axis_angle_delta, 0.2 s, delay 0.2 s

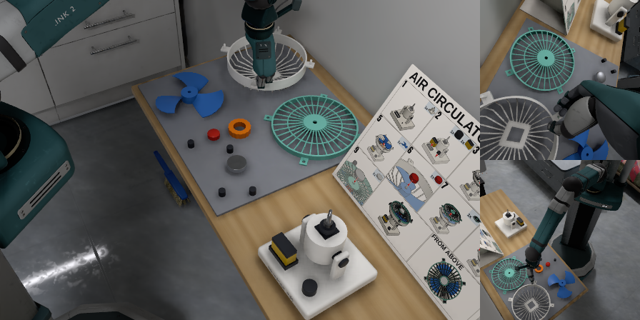R 679 -184 112, 51 32 -80, -68 -42 -60, 22, tips 15 29 124, 21 65 126, 4 66 126. Base. Camera -249 -594 926, 59 30 -75, 45 -89 -1

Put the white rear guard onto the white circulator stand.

position: 1.3 -1.8 -1.5; rotation: -0.08 -0.27 -0.96 1.2; gripper: 2.2; thumb: 0.0 0.0 0.0; index: 0.0 0.0 0.0; middle: 0.0 0.0 0.0
base: 0.0 0.0 0.0
